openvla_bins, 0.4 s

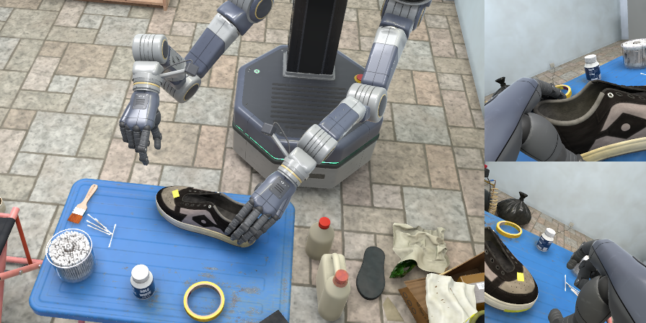R -202 -16 1226, 7 89 46, -21 46 -86, 41, tips 14 8 117, 15 85 118, 6 43 74, -10 40 66, -21 39 60. L -5 127 1210, -58 63 52, 33 -40 85, 92, tips 15 8 124, 21 -100 126, 4 -100 126, -13 -100 122, -28 -97 106. Camera 1518, 3 -64 -77

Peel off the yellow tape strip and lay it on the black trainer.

122 107 129 109 126 130 109 129 128 128 128 128 128 128 128 128 128 128 128 128 128 128 128 128 128 128 128 128 255 128 128 128 128 126 127 128 128 128 128 128 128 128 126 127
